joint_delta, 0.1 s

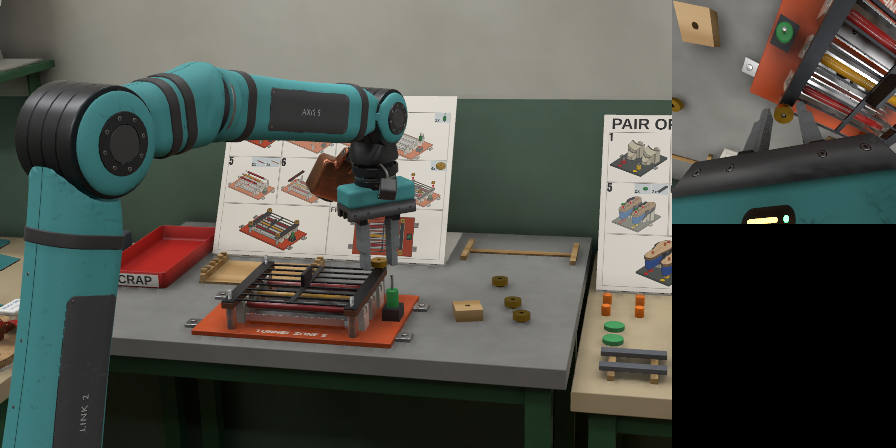R joints 2 10 93 0 77 -60, 753 -30 70, 1 0 -100, -84 54 -1, 34. Camera -598 -880 598, 79 54 -28, 55 -83 -4

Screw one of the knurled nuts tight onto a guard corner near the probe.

R501501498502501124500
